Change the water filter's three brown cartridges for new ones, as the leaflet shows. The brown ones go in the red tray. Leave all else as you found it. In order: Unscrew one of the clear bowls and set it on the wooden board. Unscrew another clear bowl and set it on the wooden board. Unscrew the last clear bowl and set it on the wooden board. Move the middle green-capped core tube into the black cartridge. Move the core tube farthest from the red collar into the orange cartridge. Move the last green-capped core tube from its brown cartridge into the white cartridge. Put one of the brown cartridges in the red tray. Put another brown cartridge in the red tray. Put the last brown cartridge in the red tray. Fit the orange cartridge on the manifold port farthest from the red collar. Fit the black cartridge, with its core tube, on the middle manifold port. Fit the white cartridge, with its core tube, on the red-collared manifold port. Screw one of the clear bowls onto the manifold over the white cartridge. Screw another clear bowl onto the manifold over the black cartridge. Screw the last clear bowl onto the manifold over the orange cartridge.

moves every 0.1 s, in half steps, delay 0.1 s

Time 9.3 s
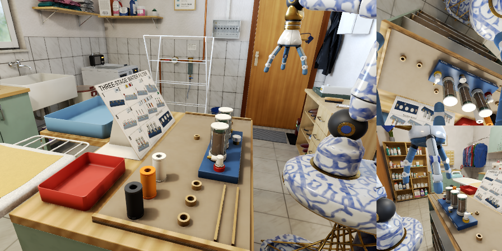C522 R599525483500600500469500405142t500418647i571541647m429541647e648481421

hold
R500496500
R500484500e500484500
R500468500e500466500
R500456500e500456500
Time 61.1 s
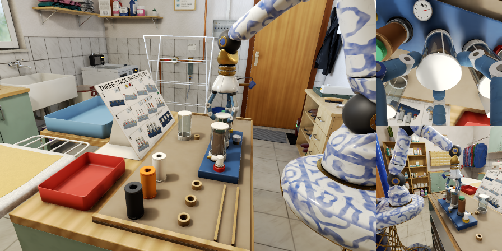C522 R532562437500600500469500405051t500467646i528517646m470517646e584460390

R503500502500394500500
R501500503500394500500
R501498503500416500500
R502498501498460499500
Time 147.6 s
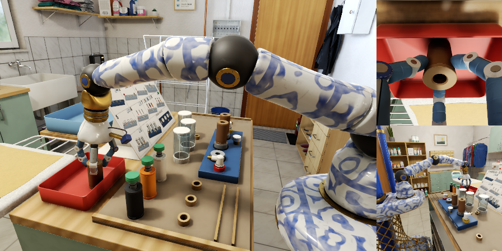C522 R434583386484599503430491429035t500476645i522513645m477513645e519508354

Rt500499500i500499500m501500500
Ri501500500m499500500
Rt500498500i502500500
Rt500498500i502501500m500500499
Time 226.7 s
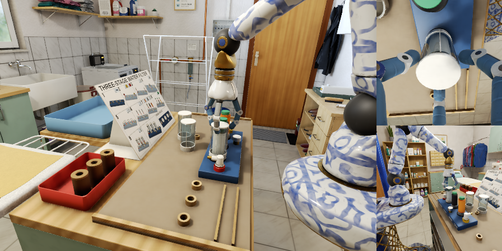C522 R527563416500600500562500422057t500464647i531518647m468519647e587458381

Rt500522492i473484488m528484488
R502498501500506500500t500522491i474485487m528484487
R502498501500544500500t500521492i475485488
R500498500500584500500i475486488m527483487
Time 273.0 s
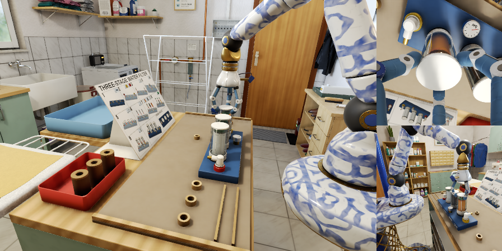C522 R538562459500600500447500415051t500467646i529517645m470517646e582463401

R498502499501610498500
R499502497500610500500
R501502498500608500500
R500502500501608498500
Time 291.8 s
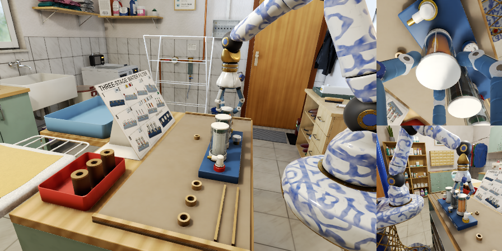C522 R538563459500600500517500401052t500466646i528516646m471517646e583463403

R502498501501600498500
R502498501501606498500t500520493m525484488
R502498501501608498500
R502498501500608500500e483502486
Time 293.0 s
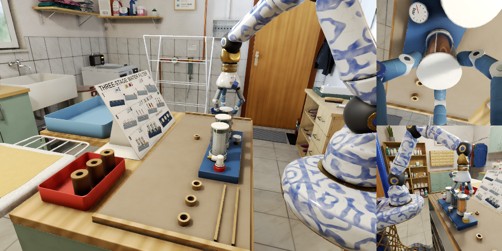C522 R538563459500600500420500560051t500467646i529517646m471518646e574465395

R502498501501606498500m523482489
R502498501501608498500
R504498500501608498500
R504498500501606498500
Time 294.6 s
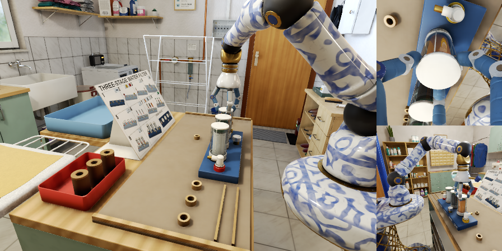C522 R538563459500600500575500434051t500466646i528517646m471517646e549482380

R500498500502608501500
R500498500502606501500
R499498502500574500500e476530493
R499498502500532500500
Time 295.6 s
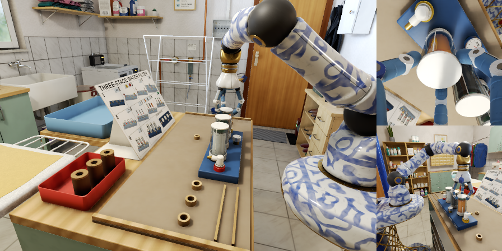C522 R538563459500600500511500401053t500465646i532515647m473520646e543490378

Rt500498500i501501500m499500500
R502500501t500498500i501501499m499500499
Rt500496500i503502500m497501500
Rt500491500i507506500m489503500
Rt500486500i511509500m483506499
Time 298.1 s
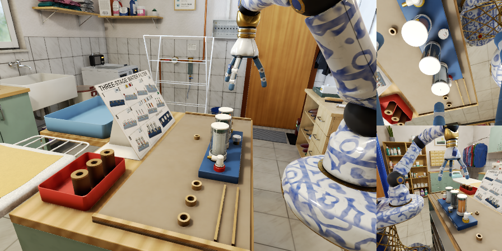C522 R549530445499600501550501413142t500418646i571541647m429541647e562472363

R513474485499472497500
R503490495
R500498500498498499500
hold
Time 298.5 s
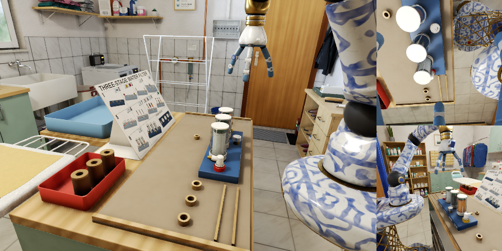C522 R552525443500600501563501423142t500418646i571541647m429541647e565470362

hold
hold
hold
hold
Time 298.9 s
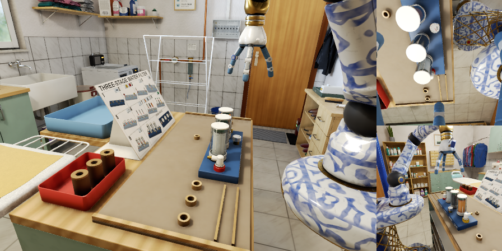C522 R552525443500600500563500422142t500418646i571541647m429541647e565470362

hold
hold
hold
hold
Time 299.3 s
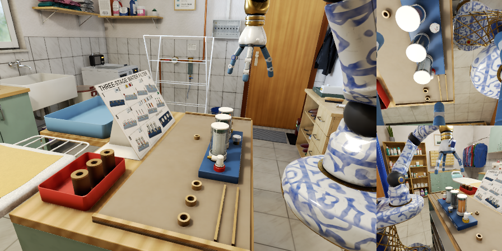C522 R552525442500600500563500422142t500418646i571541647m429541647e565470362

done
